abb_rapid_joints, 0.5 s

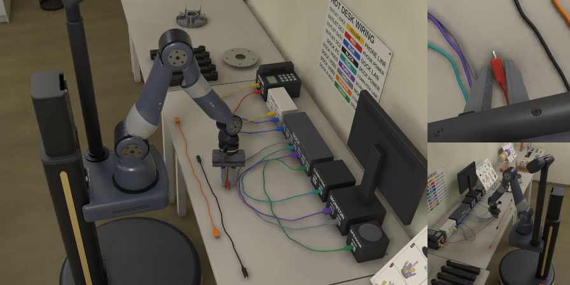R joints 7 30 115 -28 41 119, 368 -104 15, -7 -30 -95, -97 24 0, 19. Torso joints 383. Base. Camera -38 -1305 1280, 21 73 -65, 96 -26 2
MoveAbsJ [6.6,29.8,114.8,-27.8,40.9,119.3], vmax, fine, tool0;
g_MoveTo 19.0;
Set_torso [383.4];
Set_base [0.0,0.0,0.0];

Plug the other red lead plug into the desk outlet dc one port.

MoveAbsJ [6.6,29.9,114.9,-27.9,40.8,119.4], vmax, fine, tool0;
g_MoveTo 0.0;
Set_base [0.1,0.1,0.0];
